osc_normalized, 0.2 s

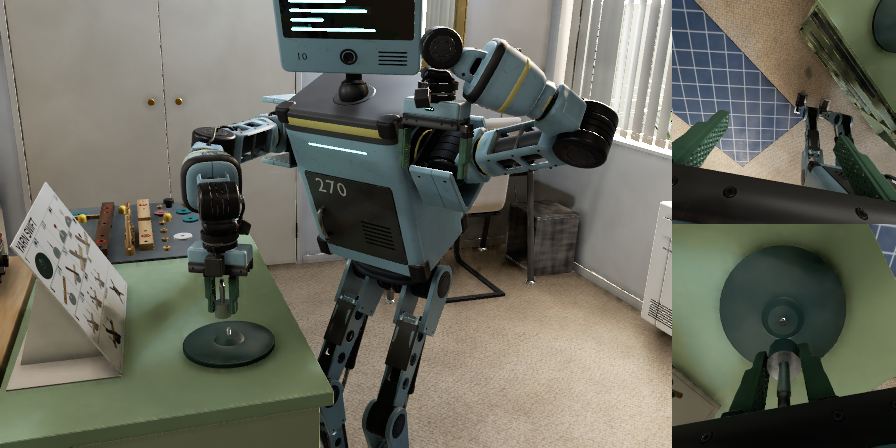R 577 62 97, 0 0 -100, -50 87 0, 31. L 320 352 368, 0 -1 -100, 0 -100 1, 110. Base. Camera 1346 941 643, -75 -59 -31, -62 78 1

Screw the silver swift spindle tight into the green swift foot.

[0.012, 0.042, -0.048, -0.004, 0.002, 0.015, 0.63, 0.000, 0.000, 0.000, 0.000, 0.000, 0.000, -1.00, 0.000, 0.000, 0.000]
